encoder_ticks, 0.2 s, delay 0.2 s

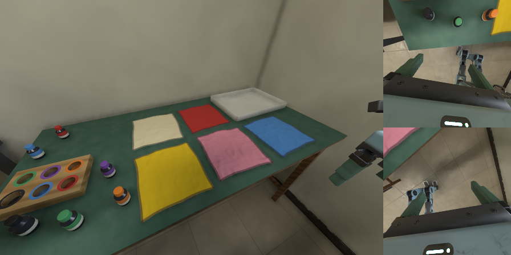R joints 125 87 -68 129 -74 109 -135, 348 -400 185, 1 0 -100, -1 -100 0, 110. L joints 48 113 16 140 130 -93 51, 276 333 236, 0 0 -100, 0 -100 0, 110. Torso joints 338. Base. Head -5 38. Camera 223 -7 451, 78 -7 -62, -9 -100 0
3471,3034,1273,3511,1208,3287,514,110,2599,3337,2230,3639,3525,995,2623,110,338,0,0,2048,1991,2481

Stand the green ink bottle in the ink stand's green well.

3472,3033,1274,3513,1209,3288,517,110,2602,3334,2227,3639,3523,992,2623,110,338,26,-49,2048,1992,2481
